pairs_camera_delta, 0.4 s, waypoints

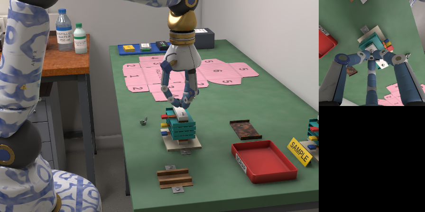R 56 -11 1035, 2 92 38, -56 -31 77, 9, tips 0 -13 146, 10 5 145, -12 7 146. Base. Camera 1362, -2 -92 -38

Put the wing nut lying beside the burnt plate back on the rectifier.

position x=+0 y=+12 z=+6 rotation rx=+1.1 ry=+0.3 rz=-0.7 grip=-9 thumb thumb_x=+0 thumb_y=+6 thumb_z=-2 index index_x=-9 index_y=-3 index_z=-4 middle middle_x=+11 middle_y=-6 middle_z=-6 | base forward=+1 left=+0 turn_left=+0.0
